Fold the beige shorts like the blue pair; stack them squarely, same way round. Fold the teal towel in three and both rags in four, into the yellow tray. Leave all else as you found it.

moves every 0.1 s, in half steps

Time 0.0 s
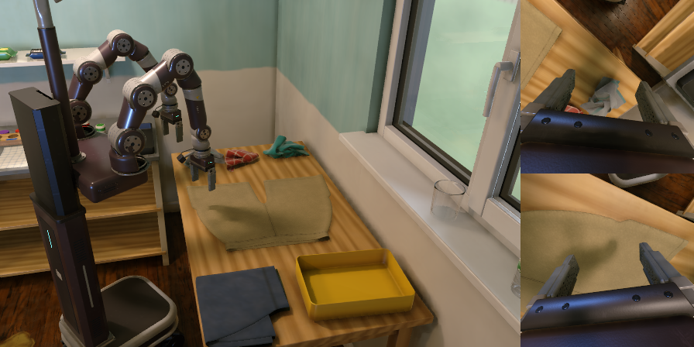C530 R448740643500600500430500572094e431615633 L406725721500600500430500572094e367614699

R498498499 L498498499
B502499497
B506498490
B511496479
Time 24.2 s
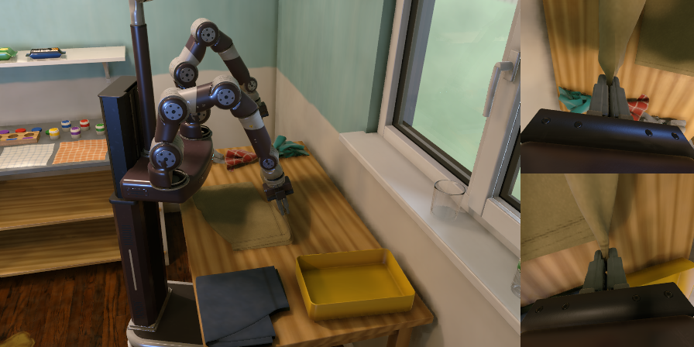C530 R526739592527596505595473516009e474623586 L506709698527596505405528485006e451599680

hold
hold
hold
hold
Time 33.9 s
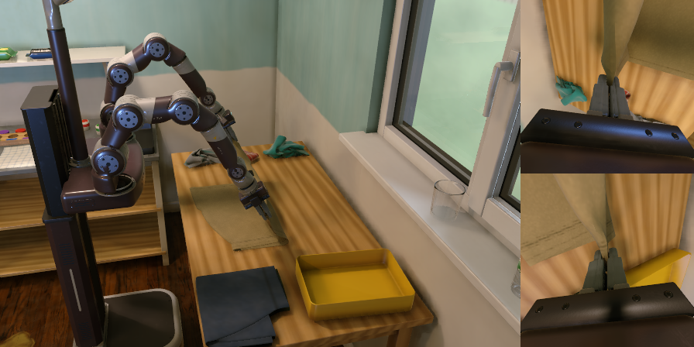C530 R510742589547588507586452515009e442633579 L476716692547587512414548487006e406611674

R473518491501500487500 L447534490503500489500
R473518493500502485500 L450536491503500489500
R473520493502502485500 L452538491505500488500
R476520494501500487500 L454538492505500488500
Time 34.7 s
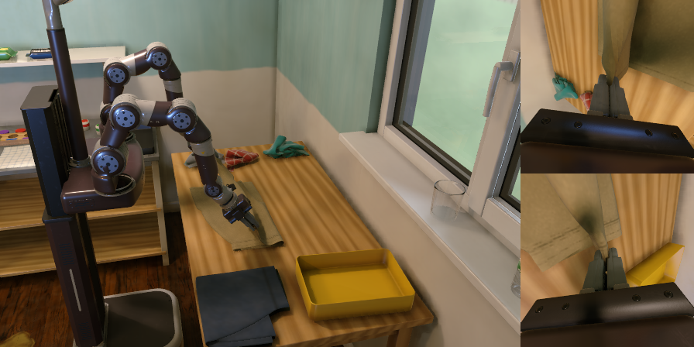C530 R499751587563577509576437514009e441640579 L456734689561577517423563490006e408621676

R480526495501500489500 L465548493504500491500
R482528495502500491500 L467552495502500493500
R484530496500500494500 L471554494502498493500
R487532498500500494500 L473558493503498495500
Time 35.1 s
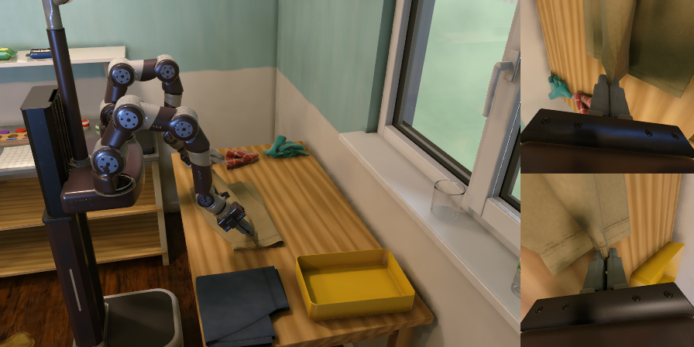C530 R496758586567573509572432513009e442647579 L450745687565573518427568491005e414634678

R487530498500502494500 L476558494503500495500
R489526497 L478558496
R489524497499500496500 L480558497501500496500
R491520496 L483552499
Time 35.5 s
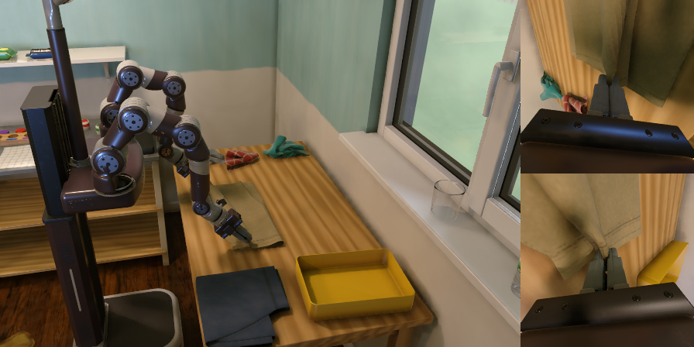C530 R493765586570571509570430513009e443654579 L445759686568571519429570491005e419650679

R493516496 L487546498
R495510497 L489536497
R498506499 L493524498
L496510499
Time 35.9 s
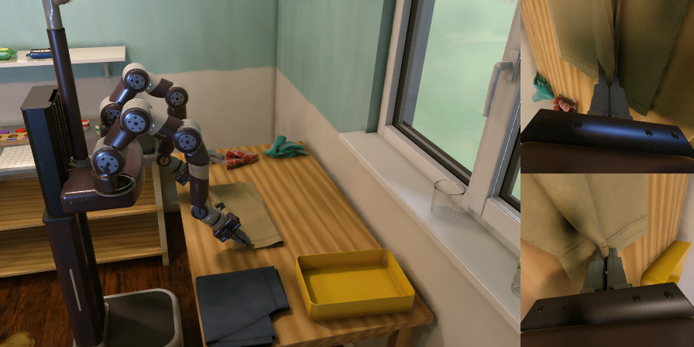C530 R493768586570571509570429513009e444657579 L443767686568571519429570491005e420660680

hold
hold
R498498499
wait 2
R498498501 L498500501
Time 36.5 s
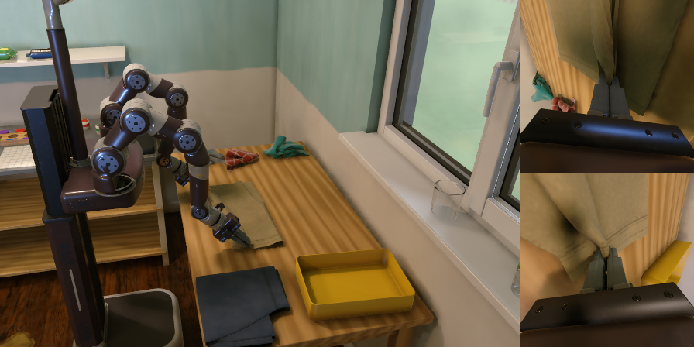C530 R492768585570571509570429513009e444657579 L443767686568571519429570491005e420660680

L499502502
hold
hold
hold
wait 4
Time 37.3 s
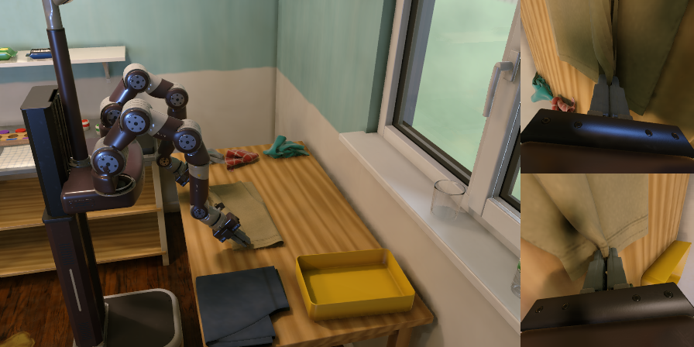C530 R492768586570571509570429513009e444657579 L443768686568571519429570491005e420660680

R502494501 L504490501
R505490503 L511482503
R509486502e491490498 L518474505
R511480503 L524466506
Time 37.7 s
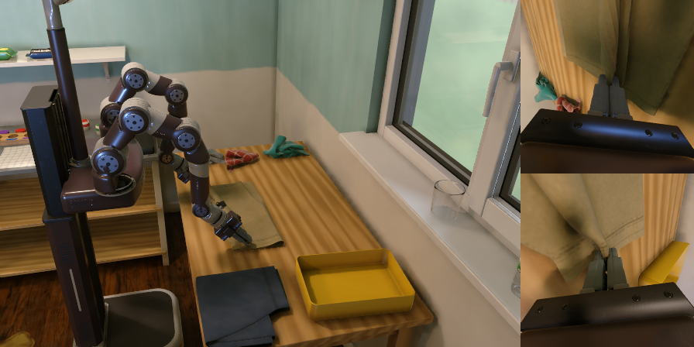C530 R494766586570571509570429513009e443656579 L446765687568571519429570491005e420656680

R514476504502500499500 L531458506
R518472505 L538452508
R520474505 L538450508
R520474505 L538450508
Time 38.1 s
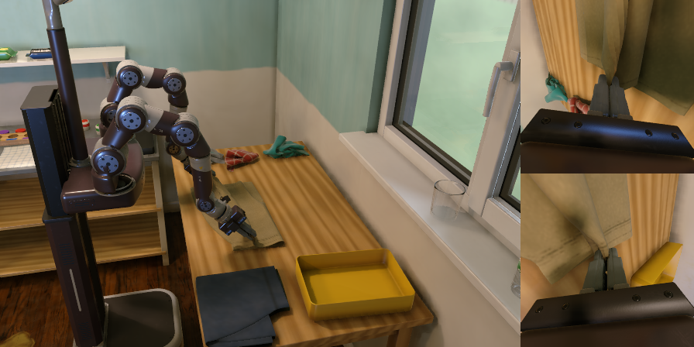C530 R498760587570571510570429512009e442652580 L455753689568571519429570491005e419645679

R520472505 L540452507
R520474505501500502500 L540452509499500502500
R520476505501500504500 L538454510
R522474504 L538452510499500502500
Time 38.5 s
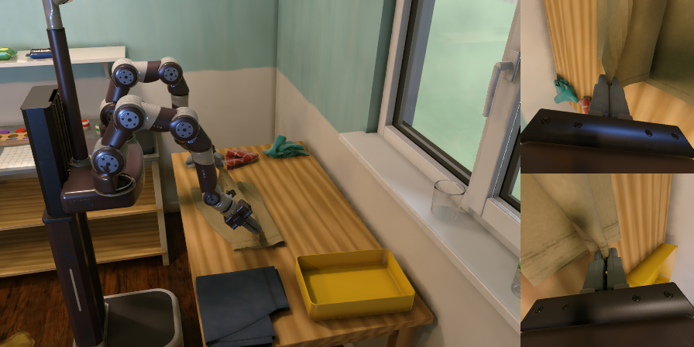C530 R503755588569572510570430512009e442647580 L462745690567572519428569491005e416635678

R520474505501500502500 L540452509
R520474505501500502500 L540454509499500502500
R522476504499500504500 L543454511
R523476506 L540454509501500502500
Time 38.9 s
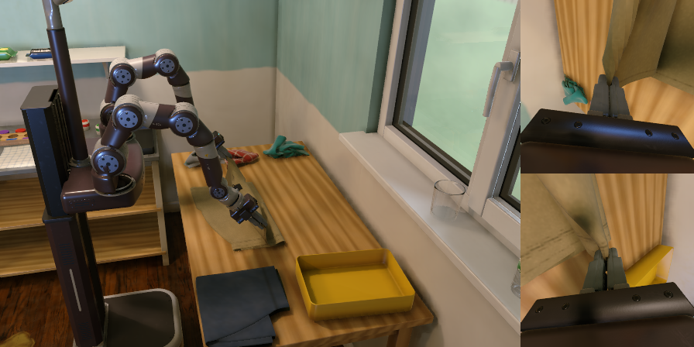C530 R508750589567573509572432512009e442643580 L473734693566573518427568490005e414626677

R523476506501500502500 L542454509499500502500
R523476506501500502500 L542456509499502502500
R523478506499500504500 L543456511499502504500
R524478506500500506500 L543456511499500504500
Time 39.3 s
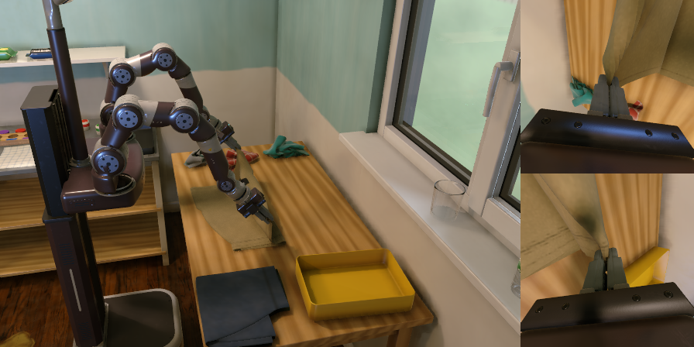C530 R513745591565575509574434513009e442640580 L482725695563576517425565490005e412621676

R524478506500500506500 L542458509497500505500
R524478506500500506500 L544458510497500505500
R524478506500498506500 L543460511500500506500
R523480506500498506500 L542462509500500506500
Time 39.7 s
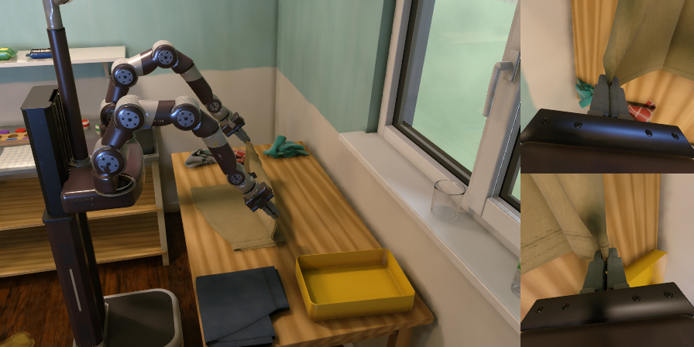C530 R519741592561579509577438513009e443638580 L492716697560579516422561489005e413618676

R520482505500500506500 L540464507497500505500
R518484505 L536468509
R514486504501500502500 L525474507501500502500
R509490502501500502500 L516482504501500502500
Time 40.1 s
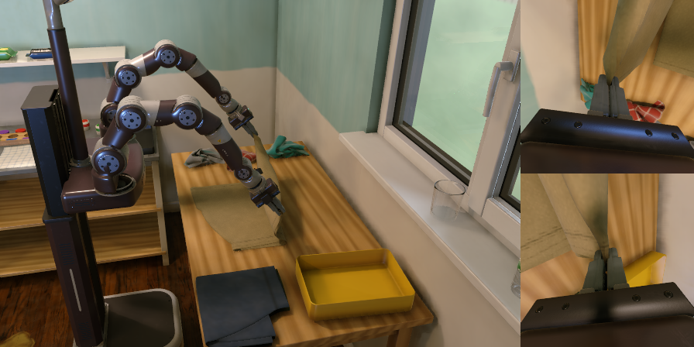C530 R523738593559580509579441514009e444638581 L500710699557581515420559489005e415618677

L507490502
R500496500
hold
hold
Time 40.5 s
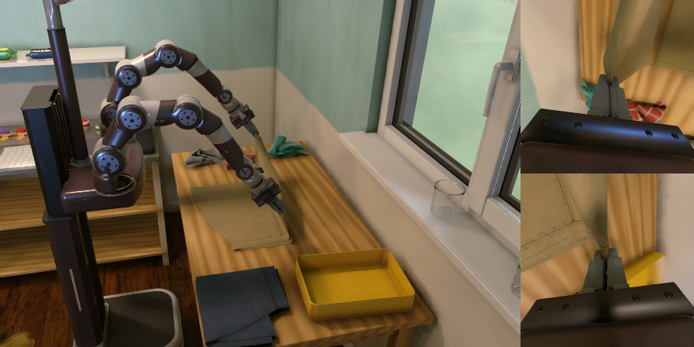C530 R524738593559581509579441513009e444638581 L500710699557581515420559489005e416618677

hold
hold
hold
hold
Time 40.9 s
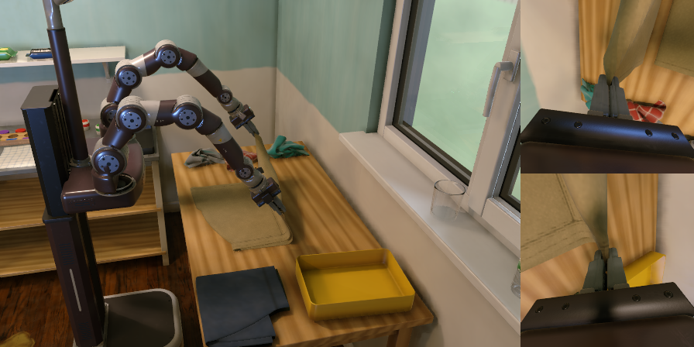C530 R524738593559581509579441513009e444638581 L500710699557581515420559489005e416618677

hold
hold
hold
hold
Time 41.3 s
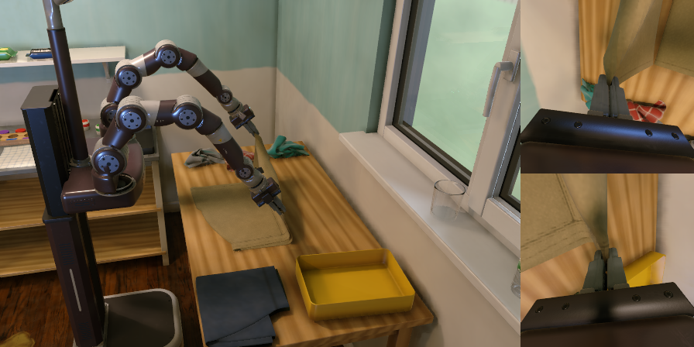C530 R524738593559581509579441513009e444638581 L500710699557581515420559489005e416618677

hold
hold
hold
hold
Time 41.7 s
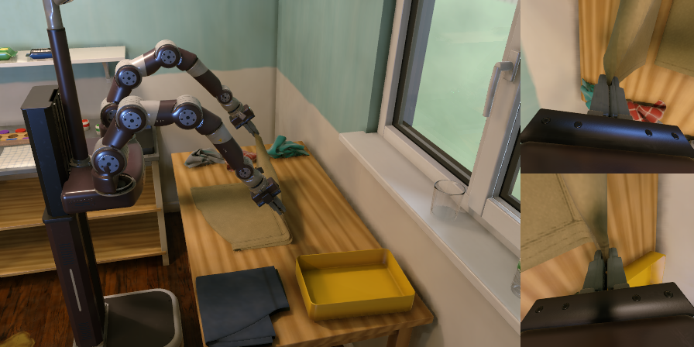C530 R524738593559581509579441513009e444638581 L500710699557581515420559489005e416618677

hold
hold
hold
hold
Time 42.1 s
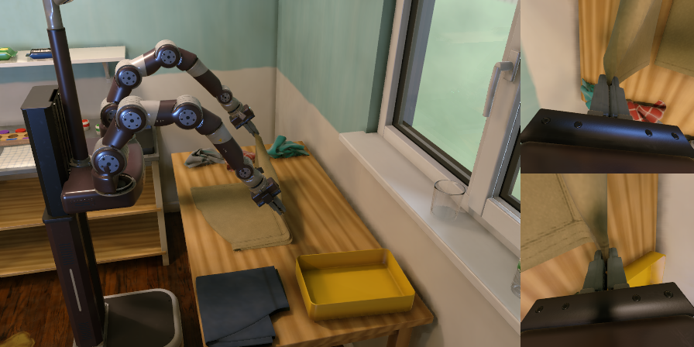C530 R524738593559581509579441513009e444638581 L500710699557581515420559489005e416618677

hold
hold
hold
hold
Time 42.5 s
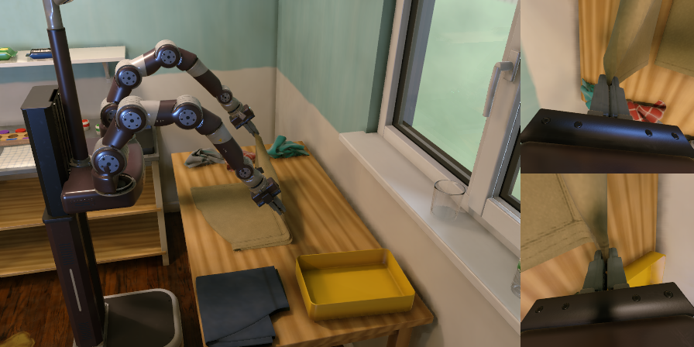C530 R524738593559581509579441513009e444638581 L500710699557581515420559489005e416618677

hold
hold
hold
hold
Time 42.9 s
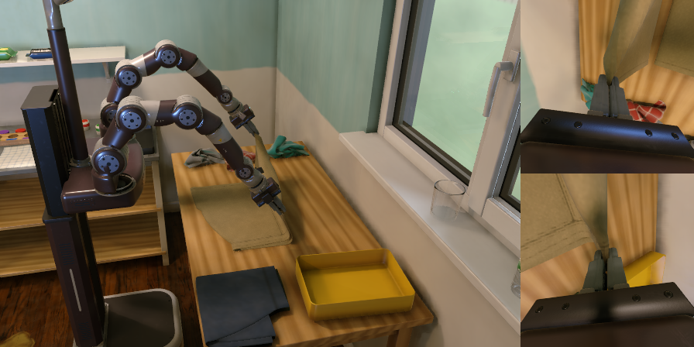C530 R524738593559581509579441513009e444638581 L500710699557581515420559489005e416618677

hold
hold
hold
hold
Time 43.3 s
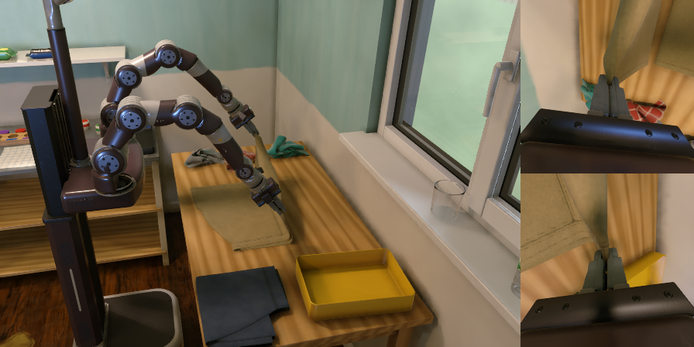C530 R524738593559581509579441513009e444638581 L500710699557581515420559489005e416618677

hold
hold
R496502499 L494504502
R492506500 L490514503
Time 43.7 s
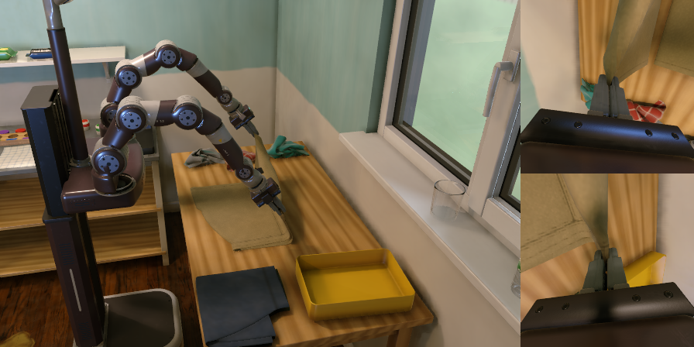C530 R523738593558581509579441513009e445638581 L500711699557581515420559489005e416618677

R488510501 L487526504501498498500
R484512502501500498500 L482532503
R479516500501500496500 L473534499501500496500
R474518497500500494500 L463536496503500495500
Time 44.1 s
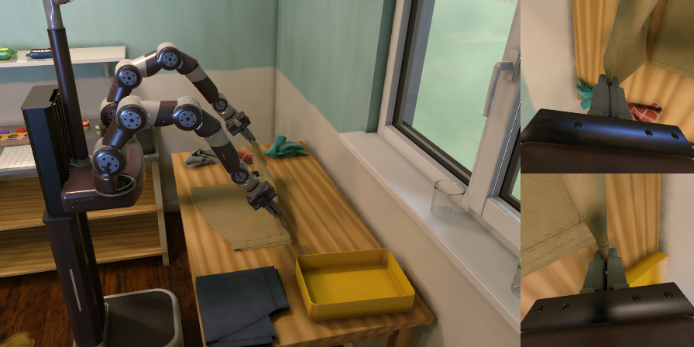C530 R521741593560580510579440513009e444639581 L497717699559580516421560489005e416621678

R474518495500500494500 L457534494503500495500
R473516493500500494500 L454532492503498495500
R471518494500500494500 L452532491503498495500
R473518493500500494500 L452534491503500495500
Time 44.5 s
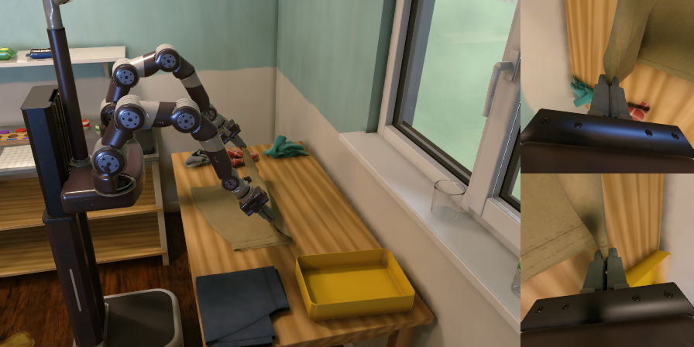C530 R514746592564576510575435513009e443641581 L486726697562576518424564490005e415622678

R476518494501500496500 L454534492501500496500
R476518494501500496500 L456536492501500496500
R477518494501500496500 L458536491501500496500
R477518494501500496500 L458536491501500496500
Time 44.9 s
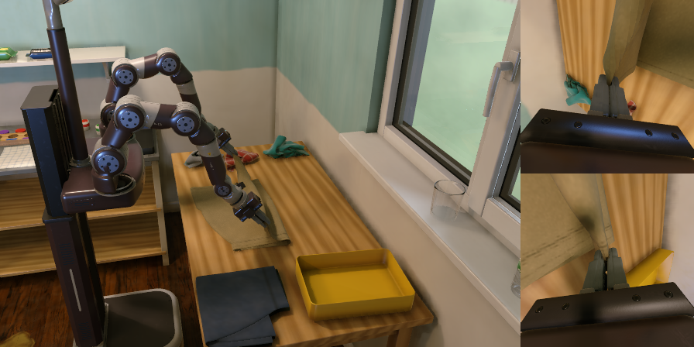C530 R509751591566574511573433513009e443643581 L477734696564574518426567490005e415626678

R478516496 L457536489503500495500
R478516496501500496500 L459536489
R480516495 L458538491503500495500e516532504
R480518495501502496500 L458538491e516536506
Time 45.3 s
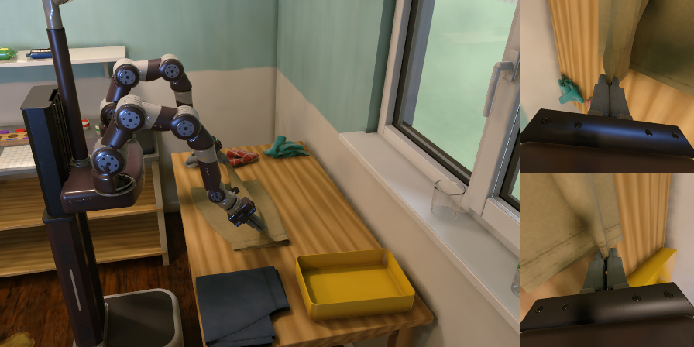C530 R505755590568572511571431512009e443646580 L468743694567572520428569491005e417632679

R480518495 L458538491501500498500e516538506
R477518494499500496500 L458538491501500498500e514540506
R477516494e502510499 L460536491e509540504
R477518494 L457538489
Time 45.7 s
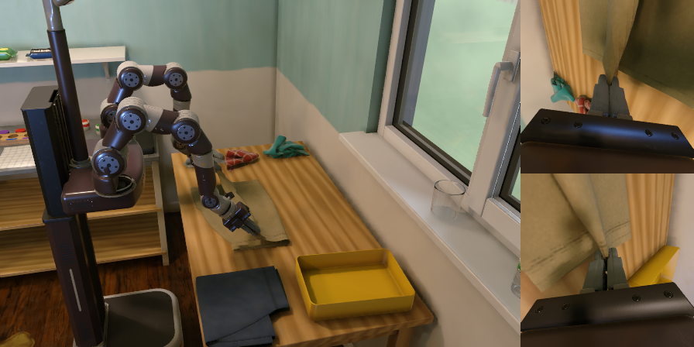C530 R501759590570571511570430512009e443650581 L459751692568571520429570492005e420640680

R477518494 L458538491
R477520494 L458538491502498499500
R477520494 L458538491
R477518494 L457538489
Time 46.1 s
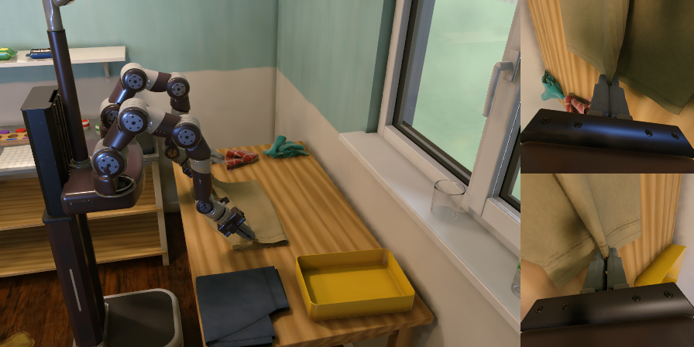C530 R497763588570571511570429512009e443654580 L451759690567571521429570492005e422650681

R480514495 L462534490
R480514497 L467528493
R487510498 L474520495
R491508496 L480514495
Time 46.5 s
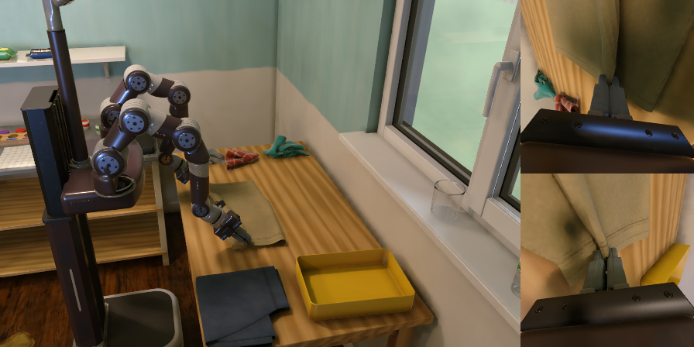C530 R493767588570571511570429512009e443656580 L444766688568571521429570492005e422658682

L491506498
L496502499
R498498501
hold
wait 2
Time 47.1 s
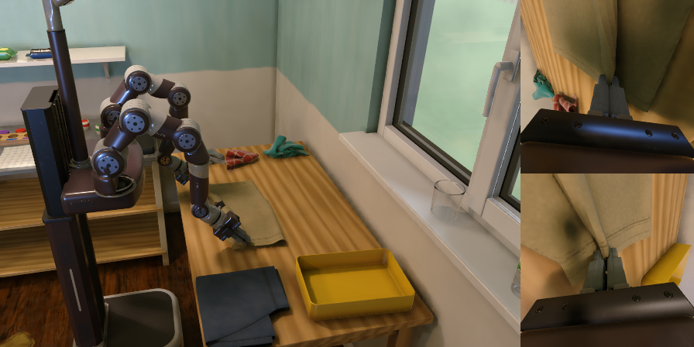C530 R492767588570571511570429512009e443657580 L443767688567571521429570492005e422660682

R502494499500500500514 L502494501500500500515
R506490500500500500519 L506490500500500500523
R509488502 L508488500
R509488502500500500514 L509488502500500500514
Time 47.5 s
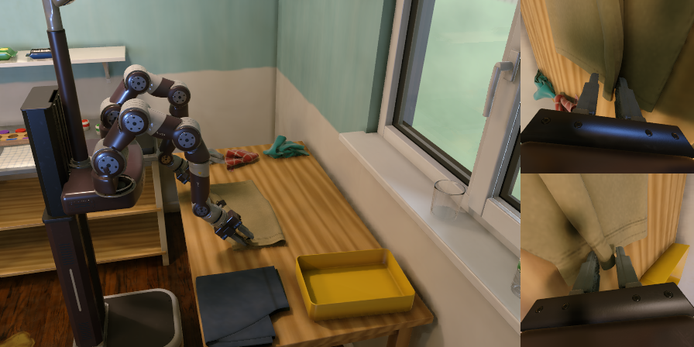C530 R494766588570571511570429512028e443656580 L445765688567571521429570492028e422658681

R507488502 L511488501
R507488502500500500514 L511488501500500500514
R509490502 L509488502
R509490502500500500514 L509488502500500500514
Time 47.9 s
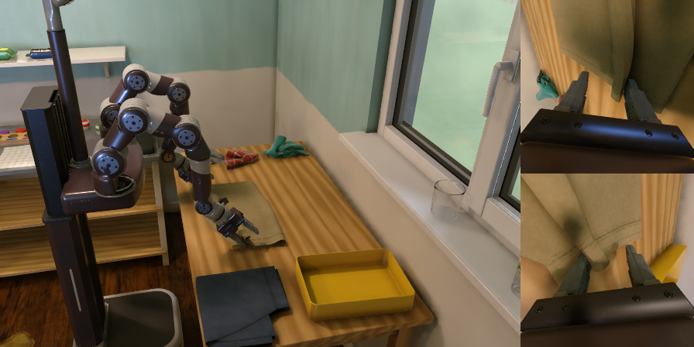C530 R496764588570571511570430512056e443654580 L447763689567571521429570492056e422655681

R507488502 L508488500
R506488500 L508490500
R504492499 L504492501
hold
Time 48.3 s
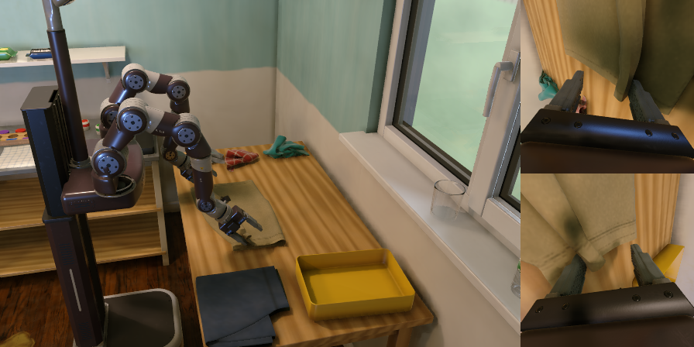C530 R498762588570571511570430512070e443652580 L449761689567571521429570492070e422652680

R498498501
hold
hold
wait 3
R498500501499500504503 L498500499499500504503
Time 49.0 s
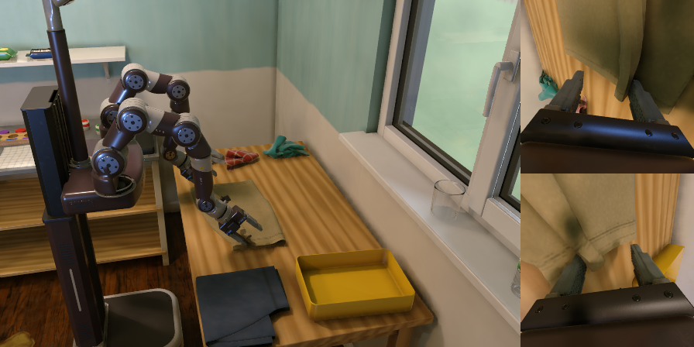C530 R498762588569571511570430512071e443652580 L449761689567571521428569492071e422652680

R496502501498500509508 L497502497496500509508
R494504500496500516500 L497504497494500516500
R494506500496500522508 L495508497493500521508
R494508502497500528500 L493510496491502526500
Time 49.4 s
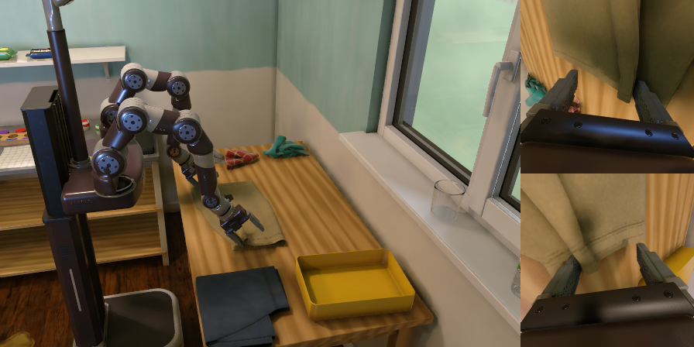C530 R497763589559580509579440514086e444650581 L448763688557580518420559489086e422649680

R492508502497500532507 L491510496490502530507
R490508501495500533500 L491510496490500532500
R490506501496500530500 L490508494492500529500
R494502502499500519500e513494502 L493504496495500518500
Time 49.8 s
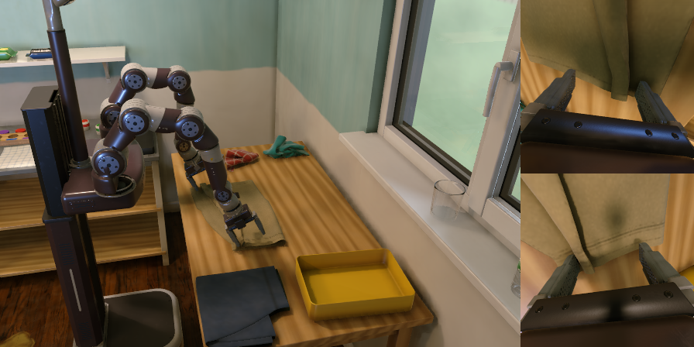C530 R495765589540592506590460515093e446647581 L447765687538592512409540486093e423643680

R496498499500500506500 L498500499
R498498499
hold
hold
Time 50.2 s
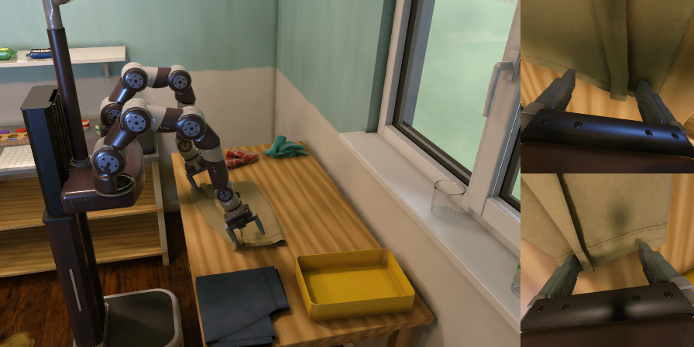C530 R495765589538592506591461515093e447647581 L447765687537592512409539486093e424643681

R496500499498500509500 L496502499496500509500
R492506500496500522500 L493506496491500521500
R491508505496500530500 L490510494492500529500
R488508503495500533500 L488510495490500532500
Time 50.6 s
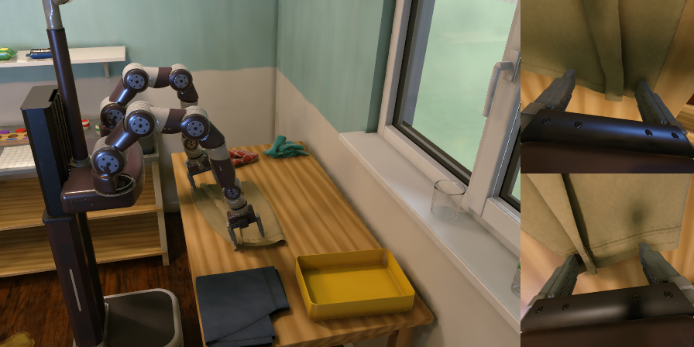C530 R494767589522597503596478516093e450647582 L445767686521597507404522484093e425642681

R487506499495500533500 L488506493490500532500
R485504500494500531500 L486504494490500530500
R482502501496500524500 L485502492492500523500
R479500500498500515500 L481500493496500514500
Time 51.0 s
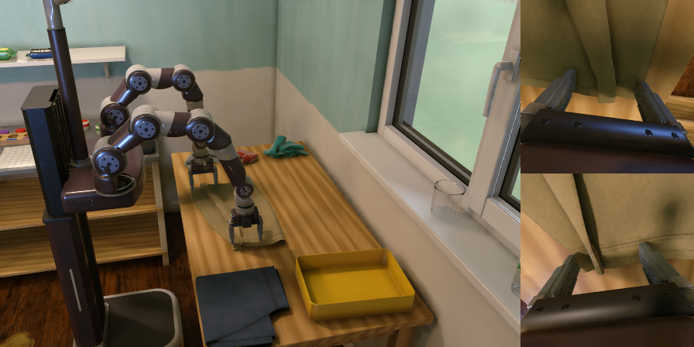C530 R490768589502600500599498516093e453650583 L442768685502600500401502483093e427643681

R470498496 L471500492
R458498491 L459498489501500502500
R451498489 L451498487
R449498489 L449498488
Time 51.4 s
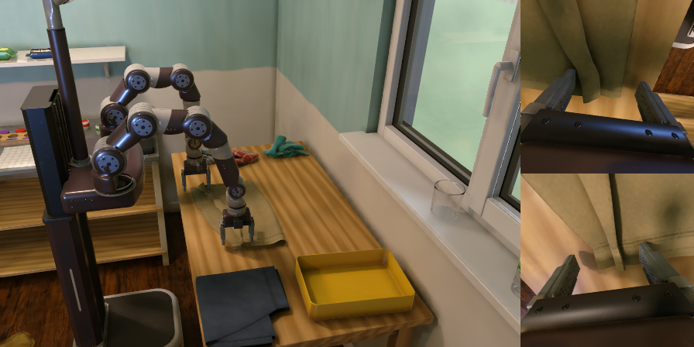C530 R481768587501600500599499516093e451647582 L434768683500600500401500484093e426642681

R454498490 L451498489
R456498490 L456498490
R457498489 L457498489
R457496489 L460498491
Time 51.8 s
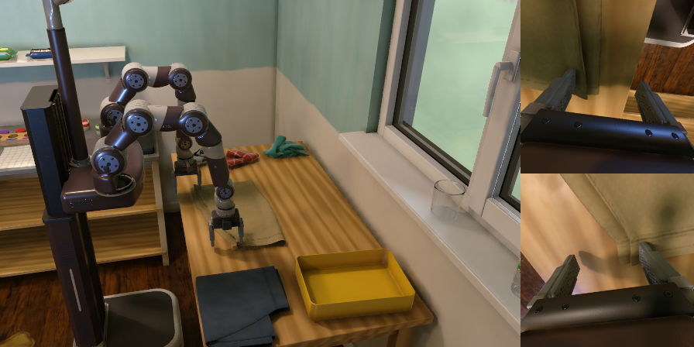C530 R473768585501600500599499516093e449644582 L425768681501600500401501483093e424641681

R460496491 L460498493
R464496491 L465496493
R473496493 L473496493
R480496495 L482496495
